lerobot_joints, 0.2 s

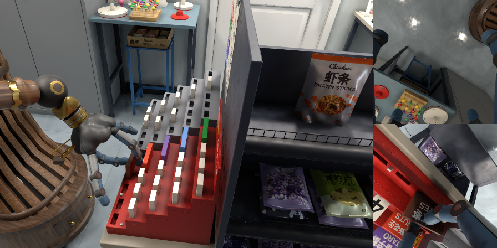R joints 55 75 -118 112 27 -55 -20, 720 -214 43, 58 9 -81, -19 98 -3, 195, tips 0 -142 158, -12 1 160, 0 140 160, -41 0 183. L joints -9 100 80 117 -104 -95 -20, 426 613 404, 0 0 -100, 0 -100 0, 195, tips 0 110 179, 110 0 179, 0 -110 179, -110 0 179. Torso joints 381. Camera 1040 -727 665, -21 75 -62, 96 29 4
{"right_j1.pos": 55.4, "right_j2.pos": 74.7, "right_j3.pos": -117.7, "right_j4.pos": 112.0, "right_j5.pos": 27.4, "right_j6.pos": -55.2, "right_j7.pos": -19.9, "right_grip.pos": 100, "right_thumb_x.pos": 0.0, "right_thumb_y.pos": -141.5, "right_thumb_z.pos": 157.9, "right_index_x.pos": -11.7, "right_index_y.pos": 0.9, "right_index_z.pos": 159.7, "right_middle_x.pos": 0.0, "right_middle_y.pos": 140.3, "right_middle_z.pos": 160.4, "right_ring_x.pos": -40.9, "right_ring_y.pos": -0.3, "right_ring_z.pos": 183.4, "left_j1.pos": -9.0, "left_j2.pos": 100.3, "left_j3.pos": 79.5, "left_j4.pos": 117.0, "left_j5.pos": -103.8, "left_j6.pos": -94.5, "left_j7.pos": -19.5, "left_grip.pos": 100, "left_thumb_x.pos": 0.0, "left_thumb_y.pos": 109.8, "left_thumb_z.pos": 178.8, "left_index_x.pos": 109.8, "left_index_y.pos": 0.0, "left_index_z.pos": 178.8, "left_middle_x.pos": 0.0, "left_middle_y.pos": -109.8, "left_middle_z.pos": 178.8, "left_ring_x.pos": -109.9, "left_ring_y.pos": 0.0, "left_ring_z.pos": 178.8, "t1.pos": 380.8}

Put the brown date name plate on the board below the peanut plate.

{"right_j1.pos": 54.2, "right_j2.pos": 74.4, "right_j3.pos": -118.1, "right_j4.pos": 112.6, "right_j5.pos": 24.4, "right_j6.pos": -58.8, "right_j7.pos": -19.0, "right_grip.pos": 100, "right_thumb_x.pos": 0.0, "right_thumb_y.pos": -141.7, "right_thumb_z.pos": 157.6, "right_index_x.pos": -11.0, "right_index_y.pos": 0.8, "right_index_z.pos": 160.0, "right_middle_x.pos": 0.0, "right_middle_y.pos": 140.0, "right_middle_z.pos": 160.7, "right_ring_x.pos": -44.3, "right_ring_y.pos": -0.3, "right_ring_z.pos": 182.4, "left_j1.pos": -9.0, "left_j2.pos": 100.3, "left_j3.pos": 79.5, "left_j4.pos": 117.0, "left_j5.pos": -103.8, "left_j6.pos": -94.5, "left_j7.pos": -19.5, "left_grip.pos": 100, "left_thumb_x.pos": 0.0, "left_thumb_y.pos": 109.8, "left_thumb_z.pos": 178.8, "left_index_x.pos": 109.9, "left_index_y.pos": 0.0, "left_index_z.pos": 178.8, "left_middle_x.pos": 0.0, "left_middle_y.pos": -109.9, "left_middle_z.pos": 178.8, "left_ring_x.pos": -109.9, "left_ring_y.pos": 0.0, "left_ring_z.pos": 178.8, "t1.pos": 380.8}
